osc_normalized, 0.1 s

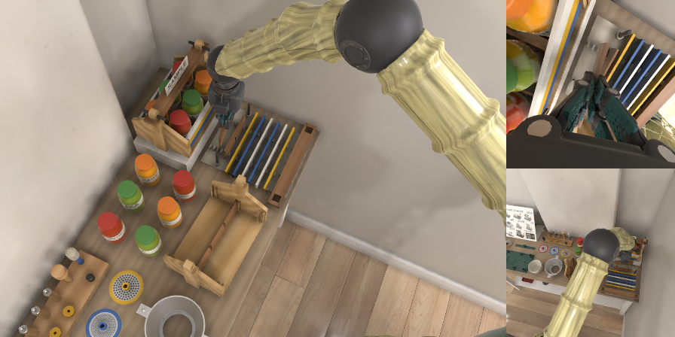R 832 -419 907, 0 0 -100, -98 -20 0, 4. Camera 497 171 2003, 17 -40 -90, -89 -46 4

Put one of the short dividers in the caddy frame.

[-0.016, 0.032, 0.129, -0.007, 0.008, 0.121, 1.00]
